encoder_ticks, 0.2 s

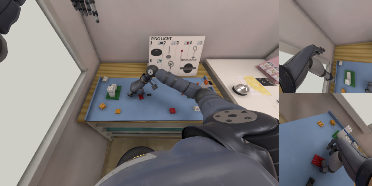R joints 36 44 -43 99 82 -72 -48, 486 -166 870, 0 0 -100, 14 99 0, 27, tips 16 17 107, 16 76 108, 6 44 74, -10 40 66, -22 39 59. L joints 115 -7 -76 41 67 -96 54, 649 -45 1311, 0 0 -100, -98 -18 0, 96, tips 15 12 123, 21 -106 124, 4 -106 125, -13 -107 122, -28 -104 102. Torso joints 726. Head -24 53. Camera 118 -30 1429, 55 -24 -80, -40 -92 0
2461,2546,1556,3169,2978,1231,1505,27,16,17,107,16,76,108,6,44,74,-10,40,66,-22,39,59,3361,1963,1182,2510,2809,959,2667,96,15,12,123,21,-106,124,4,-106,125,-13,-107,122,-28,-104,102,726,1780,2653

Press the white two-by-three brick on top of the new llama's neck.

2460,2545,1556,3167,2977,1233,1503,27,16,18,107,16,76,107,6,44,74,-10,40,66,-21,39,59,3361,1963,1182,2510,2809,959,2667,96,15,12,123,21,-106,124,4,-106,125,-13,-107,122,-28,-104,102,726,1780,2653
